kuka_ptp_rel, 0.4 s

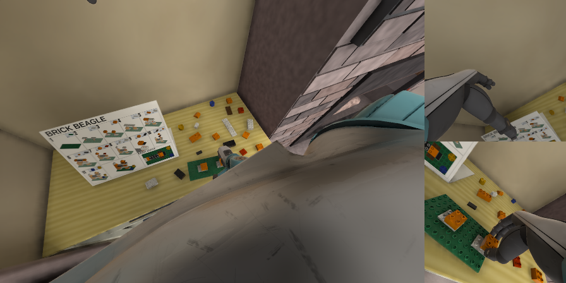R joints -9 37 -48 119 -24 -73 81, 274 -204 767, 0 0 -100, 95 -31 0, 26, tips 15 25 124, 24 66 125, 6 66 125. L joints 107 -5 -56 63 50 -107 54, 542 -31 1323, 0 0 -100, -100 0 0, 96, tips 15 12 123, 21 -106 124, 4 -106 125. Torso joints 379. Base. Camera 100 -34 1416, 40 -25 -88, -53 -85 0

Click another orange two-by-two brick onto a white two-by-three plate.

R: PTP_REL {A1 -0.30, A2 -1.30, A3 0.16, A4 -2.09, A5 -1.09, A6 0.49, A7 1.36}
R: GRIP(11.2)
L: PTP_REL {A1 0.01, A2 -0.04, A3 -0.01, A4 -0.06, A5 -0.01, A6 0.02, A7 -0.01}
